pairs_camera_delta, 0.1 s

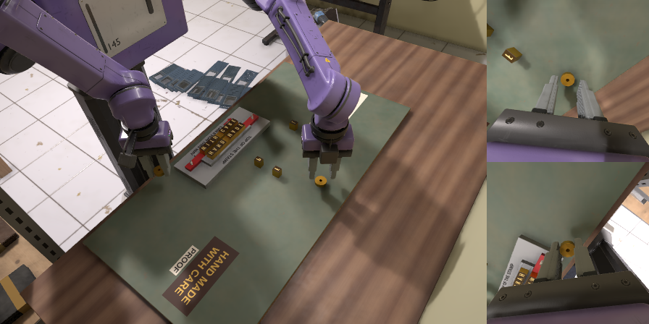R -187 16 811, 8 65 76, -100 9 2, 24. L 171 20 794, 7 64 77, 100 -2 -8, 34. Camera 687, -8 -64 -76

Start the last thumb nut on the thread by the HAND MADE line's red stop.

R: position x=+19 y=-13 z=+7 rotation rx=-2.3 ry=-20.2 rz=-24.1 grip=-11 | L: position x=+0 y=+3 z=+0 rotation rx=-0.3 ry=+0.2 rz=-0.1
